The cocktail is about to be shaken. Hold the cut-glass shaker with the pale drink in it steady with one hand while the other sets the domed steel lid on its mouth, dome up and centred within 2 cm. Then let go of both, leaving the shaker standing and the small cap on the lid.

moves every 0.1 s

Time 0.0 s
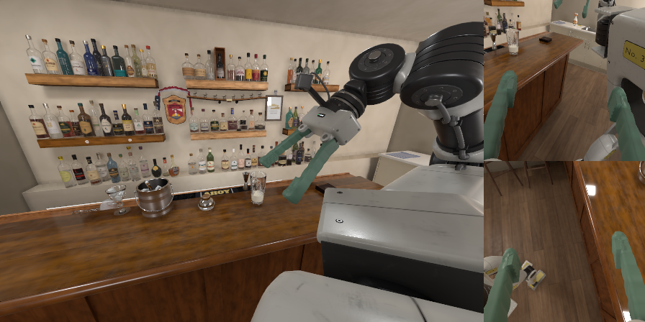C518 R517534327434575494481491598124e626529333 L421547253578515560561502421124e379576143

hold
R501503507500502500500e505499491
R502508519500505500500e509499482
R504513531499508500500e510501480
R505516541499511501500e510499476
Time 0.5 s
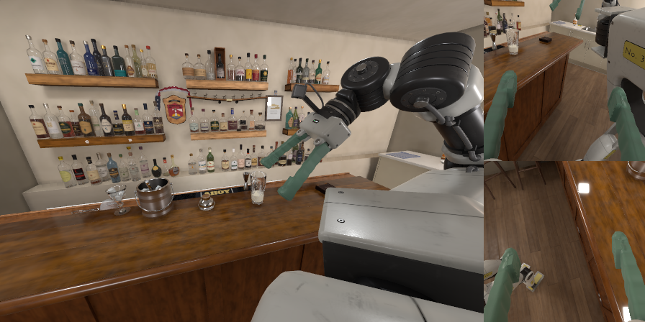C518 R519538337433575499489492599124e629529327 L421547252578515560561502421124e379576143

R506518547500514501500e508499481
R507520549500516500500
R507520549500517500500
R506519550500518500500
R506519550500518500500
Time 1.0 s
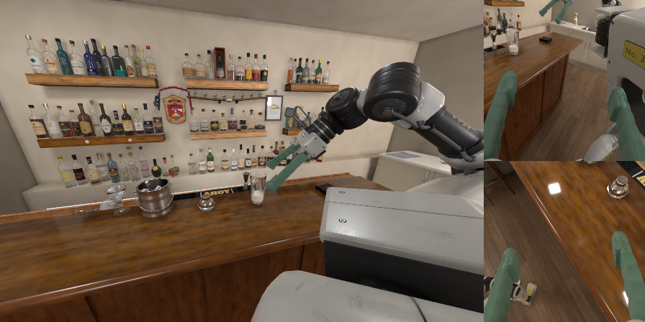C518 R522549364435574517519494598124e630530323 L421547253578515560561502421124e379576143

R507520549499518501500
R507520549499519501500
R507519549500519500500e497492503
R506519549500519500500e496486502
R506519549500519500500
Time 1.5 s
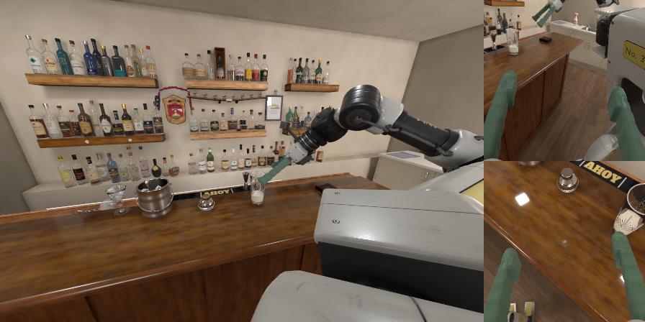C518 R526560391443574536550497586124e629528326 L421547253578515560561502421124e379576143

R506519549500518500500
R507519550500518501500
R507519550500517501500
R506519548500516501500
R505517544500514500500
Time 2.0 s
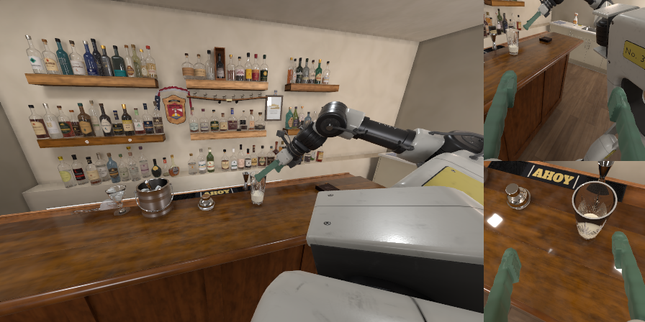C518 R530571417456575550574500567124e623526336 L421547253578515560561502421124e379576143

R505515539500512500500
R504512532500510500500e490504517
R503509524500507500500e492505513
R502506515501504500500
R501503506501502500500
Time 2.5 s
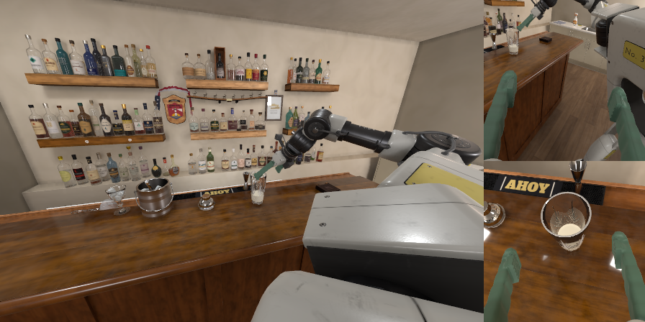C518 R532576430462575555582500557124e618527344 L421547252578515560561502421124e379576143

hold
hold
R498501501
R495511510
R492523519
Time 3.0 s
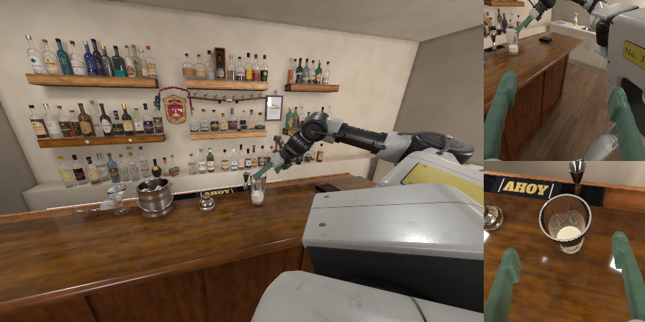C518 R530579434462575555582500557124e617528346 L421547253578515560561502421124e379576143

R488532525
R485535527
R485532524
R487526519
R490519514
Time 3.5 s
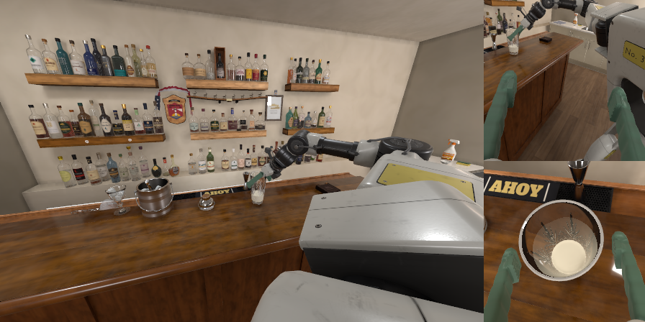C518 R523596446463575555582500557124e609533355 L421547252578515560561502421124e379576143

R493513510
R497507505
hold
hold
hold
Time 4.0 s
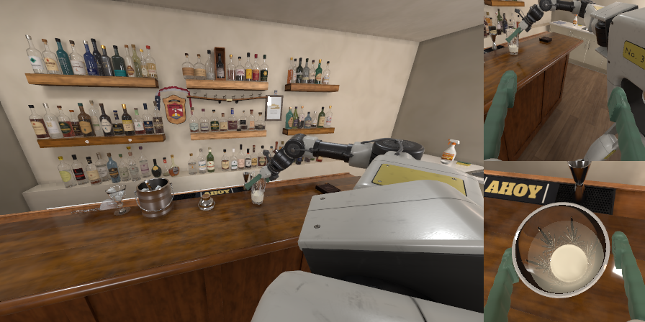C518 R522598448463575555582500557124e607534358 L421547252578515560561502421124e379576143

hold
R500500500500500500460
R500500500500500500460
R500500500500500500460
R500500500500500500460
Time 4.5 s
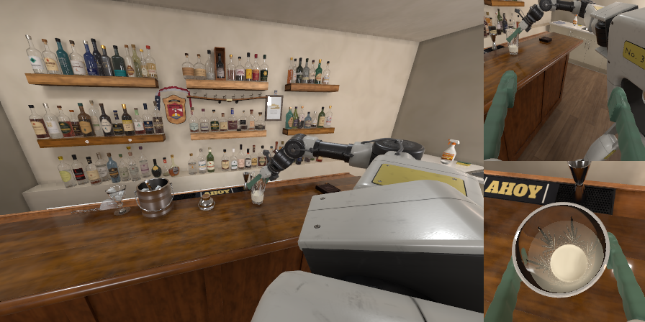C518 R522598448463575555582500557092e607534358 L421547252578515560561502421124e379576143

R500500500500500500461
hold
hold
hold
R499498499
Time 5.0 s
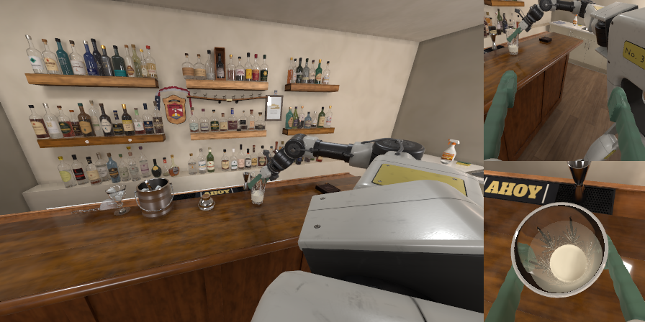C518 R522598448462574555582500557086e607534358 L421547252578515560561502421124e379576143

R498489498
R494479496e499503502
R484473488500499501500
R473473477500497501500
R465482470501495500500
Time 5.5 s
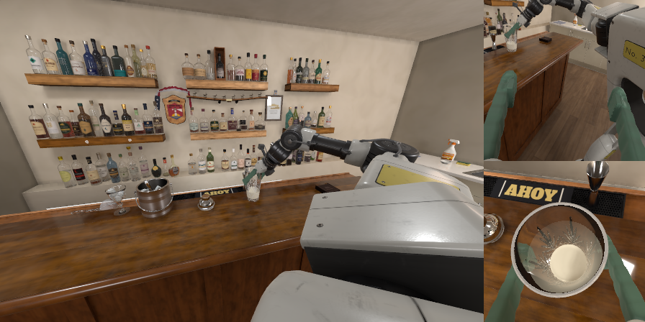C518 R513589441461575554581500559086e605535359 L421548253578515560561502421124e379576143

R461491468501494500500
R459498468500493501500
R460498468500493501500
R461498467500493500500
R460498466500492500500
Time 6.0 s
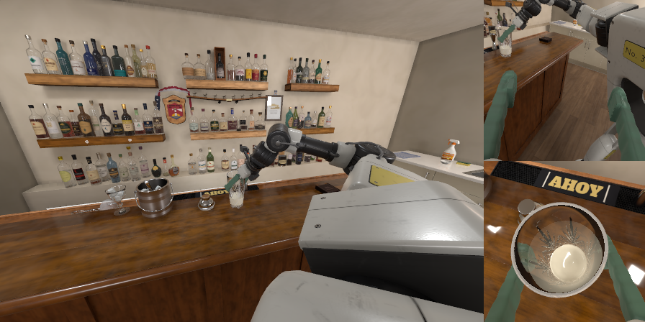C518 R491588423455575548573499569086e597539366 L421548253578515560561502421124e379576143

R460498466500492501500
R460498467500492501500
R460498467500492500500
R460497467500493500500
R460498467500493500500
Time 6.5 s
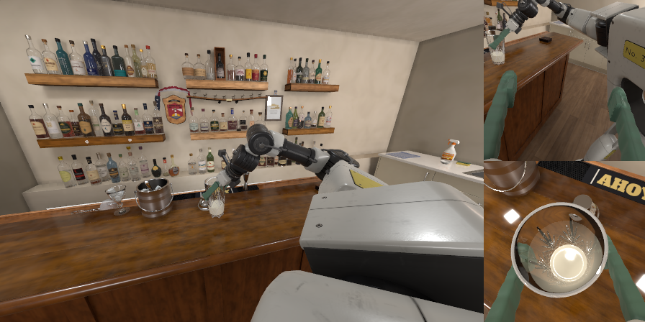C518 R469588405448575542562499578086e580547376 L421548253578515560561502421124e379576143

R461499467499493500500e461509514
R462500468499494501500e466501511
R464500469500494501500e466494508
R470503473500495500500e472493506
R476504479500496500500e478493504
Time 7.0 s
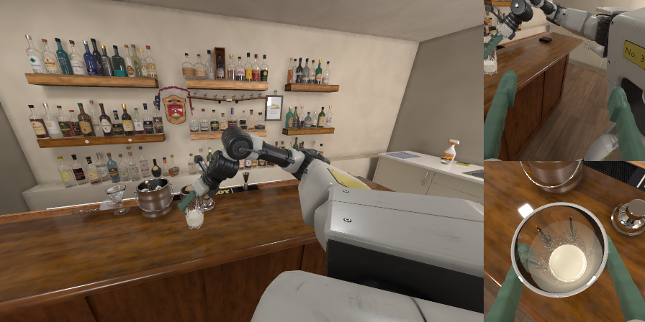C518 R450590390444575536553500585086e560548382 L421547253578515560561502421124e379576143

R483506484e484494503
R489503489e489494502
R495499494e495495501
hold
hold
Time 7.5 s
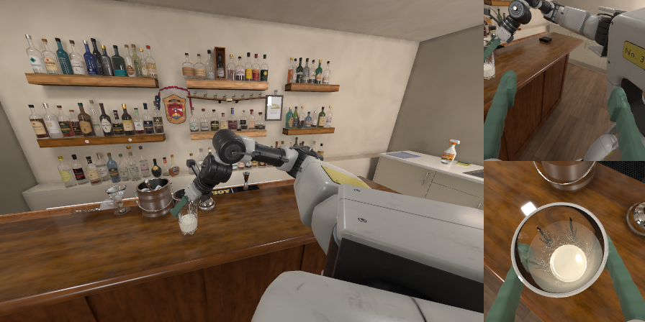C518 R446591386443575535552500585086e555545383 L421547252578515560561502421124e379576143

hold
R500505499e503499500
R500511499e503498499
R501512500e504499499
R501510499
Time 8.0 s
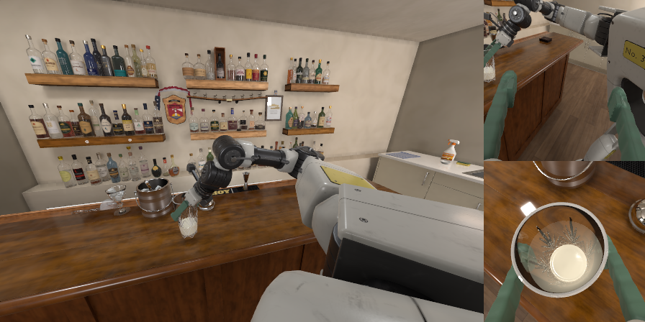C518 R445597386443575535553500585086e556545383 L421548253578515560561502421124e379576143

R501507499
R501504499
R501501499
hold
hold
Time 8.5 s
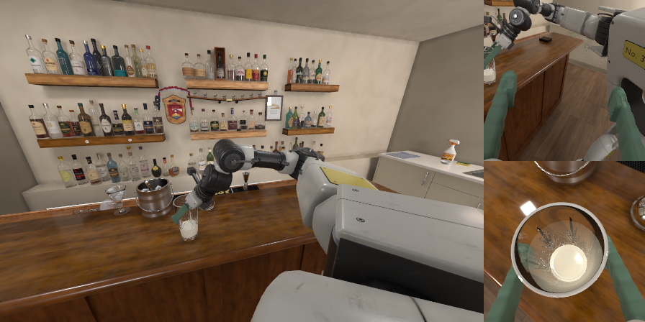C518 R445599386443575535552500585086e556546382 L421548253578515560561502421124e379576143

hold
hold
R500500500500500500538
hold
hold
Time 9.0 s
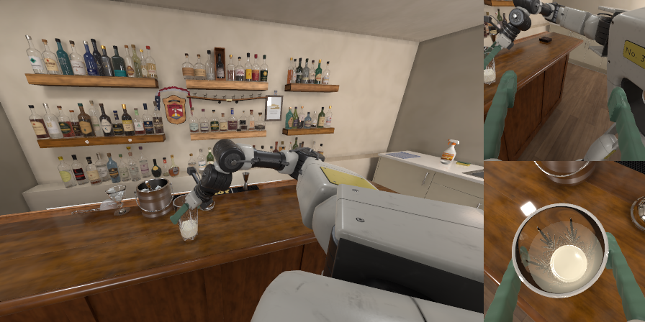C518 R445599386443575535552500585104e556546383 L421548253578515560561502421124e379576143

hold
hold
hold
R504495497 L502502506500499500500
R510487493 L504507518500497500500
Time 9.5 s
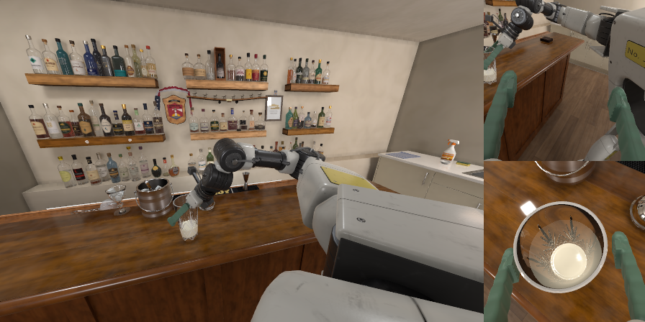C518 R446597385443575535552500585124e557546383 L421548255578515561562502421124e379576144

R515480491 L506511527500496500500
R517478492 L506512530500496500500
R517478491 L506512530500495500500
R516477494500501500500e508484497 L506512531500494500500
R514477504e513483496 L506513531500494500500
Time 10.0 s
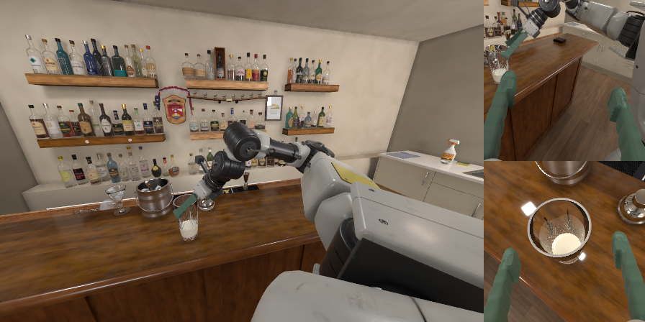C518 R455585381443574536553500585124e562541381 L425555271572515568568501427124e379581153

R513477511500501499500e514484496 L506513531499493500500
R510480518499502499500e512485496 L506513534500492500500
R503486532499502499500e509490497 L508516541500491500500
R497495545500502499500e504498500 L509520548499490500500
R495504550500503499500e501503500 L509522551499489500500
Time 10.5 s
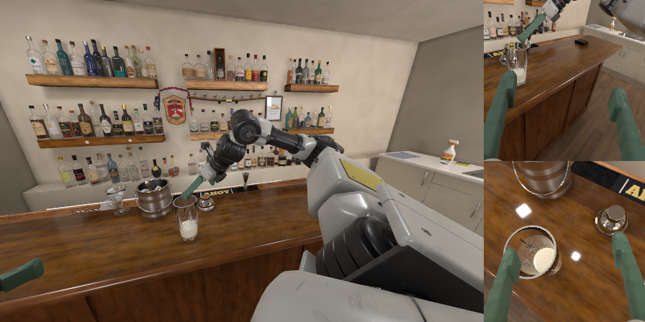C518 R457578398446576536556500583124e567535380 L429565294561516578579500438124e382588167

R497510549500503500500 L509521551500489500500
R502518544500503500500 L509519549500489500500
R507527539500503500500 L510521548499488500500
R511534534501503500500 L509520549500488501500
R514546529501503497500 L509521551500488500500
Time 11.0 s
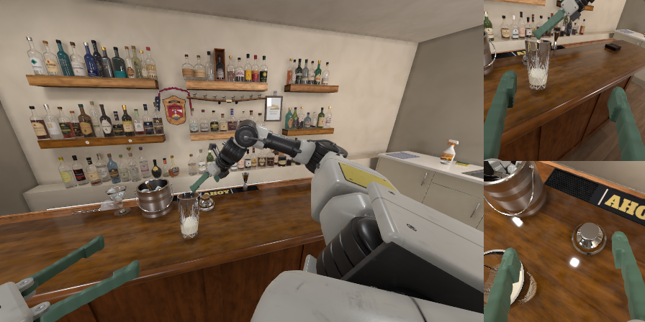C518 R459585421444574538561505579123e570540380 L434576322544516588590501455124e388596186

R515555524 L507522553499489500500
R513559516503500492500 L506522553499489500500
R505524514 L507518551500490500500
R506514505 L510518544500491500500
R504504501502501499500 L509516538500492501500
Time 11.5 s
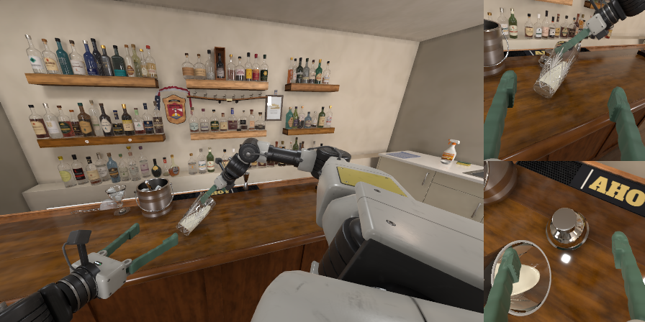C518 R465604427449577540562500579124e575545378 L439587348528517594596500471124e401602204

R501500500 L507514534500493501500e523507525
L504513529500494500500
L502510521500496500500
L501504509
hold
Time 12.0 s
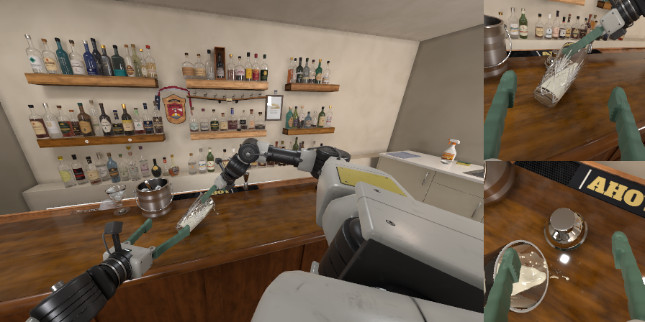C518 R465604427450577540562500578124e575545377 L442591359522518596598500478124e410603213

hold
hold
L500500501
L500500501
hold
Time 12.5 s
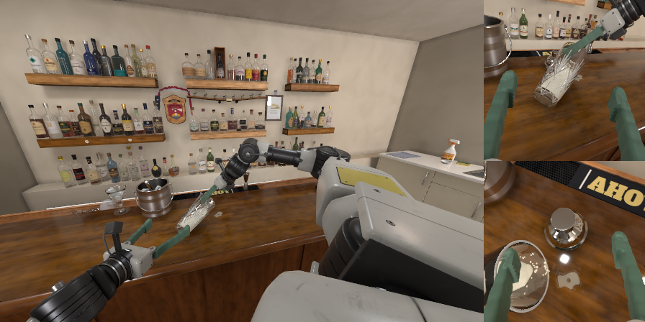C518 R465604427450577540562500578124e575545378 L442591359521518596598500478124e410603213

hold
hold
hold
hold
hold
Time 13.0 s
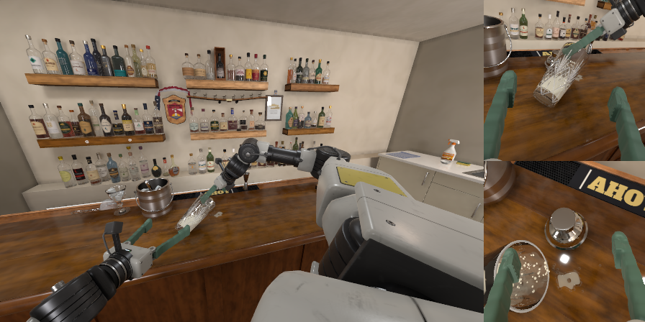C518 R465604427450577540562500578124e575545378 L442591359521518596598500478124e410603213

hold
hold
hold
hold
hold
